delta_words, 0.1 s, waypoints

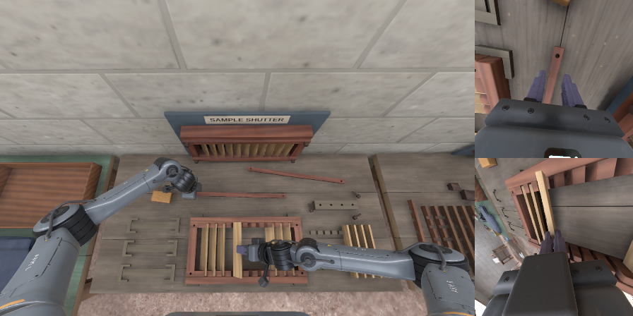R 13 842 -60, -64 77 3, 77 64 4, 7. L -197 886 177, 0 100 0, 1 0 100, 34. Base. Head 0 69. Camera 943, 0 93 36, 100 0 0

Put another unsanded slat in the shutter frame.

R left 4 down 18 near 6 tipleft 1 close 7 L right 1 up 1 near 1 tipaway 0 B500500500 E502500
